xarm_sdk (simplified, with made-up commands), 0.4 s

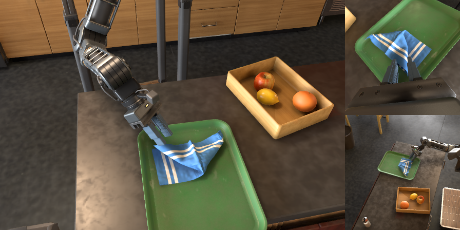R 814 -74 69, 48 43 -76, 68 -73 2, 28. Camera 1357 -230 750, -65 22 -72, 31 95 0
arm.set_servo_cartesian([813.6, -74.1, 69.3, 178.5, -40.2, 44.2])
arm.set_gripper_position(250)

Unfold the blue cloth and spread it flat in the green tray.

arm.set_servo_cartesian([810.6, -91.4, 70.2, 181.0, -45.0, 40.4])
arm.set_gripper_position(278)
